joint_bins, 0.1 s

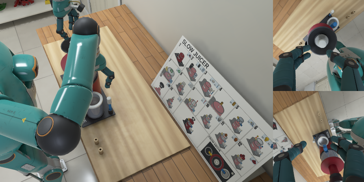R joints 105 83 -69 119 -63 97 83, 350 -241 325, -2 1 -100, -94 35 2, 65, tips 0 -42 145, 12 41 147, -12 41 147. L joints 126 46 -77 101 -58 93 -51, 351 13 378, 2 0 -100, -70 -71 -2, 42, tips 0 30 145, 12 -29 147, -12 -29 146. Torso joints 484. Base. Camera 217 -823 1007, 28 56 -78, 89 -45 0

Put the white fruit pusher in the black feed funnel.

128 128 128 128 128 128 128 134 128 128 128 128 128 128 128 128 128 128 140 128 135 131 130 123 85 128 128 128 128 128 128 128 128 128 128 128 128 128
